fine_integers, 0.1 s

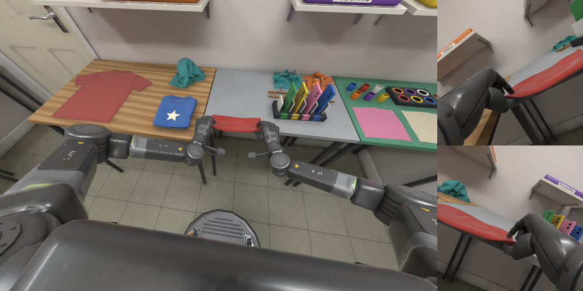R 551 -108 12, 68 27 -68, 71 0 71, 8, tips 15 30 124, 16 62 125, 7 44 74, -10 40 66, -21 39 59. L 550 104 12, 70 -14 -70, -71 0 -71, 2, tips 15 -33 124, 16 -56 126, 7 -44 74, -10 -40 66, -21 -40 59. Base. Head 8 54. Camera 97 10 556, 52 8 -85, 14 -99 -1
55112,-10813,1181,17275,19312,10170,814,1544,2983,12414,1553,6236,12526,666,4359,7421,-992,4045,6618,-2114,3946,5928,55046,10370,1207,-17506,18501,-8703,198,1533,-3264,12439,1612,-5567,12605,658,-4357,7408,-982,-4021,6611,-2147,-3950,5933,0,0,0,1389,9429

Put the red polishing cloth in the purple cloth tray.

54888,-10787,1099,17267,19322,10176,359,1444,3283,12414,1553,5836,12526,663,4367,7422,-997,4060,6565,-2090,3948,5930,54826,10418,1085,-17508,18504,-8699,0,1533,-3764,12439,1712,-4967,12505,656,-4356,7417,-993,-4035,6558,-2128,-3956,5938,5,0,0,1388,9419
